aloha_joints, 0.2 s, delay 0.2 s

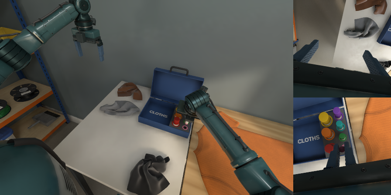R joints 71 54 -67 102 58 -77 46, 573 -280 132, 52 -1 -85, -1 -100 1, 13. L joints 103 21 -71 45 82 -115 24, 595 229 309, 0 0 -100, 0 -100 0, 110. Torso joints 364. Base. Camera 78 -235 605, 73 24 -64, 35 -93 5
[1.801, 0.364, -1.245, 0.777, 1.430, -2.009, 0.418, 1.00, 1.240, 0.950, -1.166, 1.774, 1.014, -1.348, 0.796, 0.12, 0.364, 0.000, 0.000, 0.000]

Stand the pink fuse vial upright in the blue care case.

[1.801, 0.364, -1.246, 0.777, 1.430, -2.009, 0.418, 1.00, 1.214, 0.947, -1.175, 1.762, 0.990, -1.315, 0.796, 0.09, 0.364, 0.000, 0.000, 0.000]
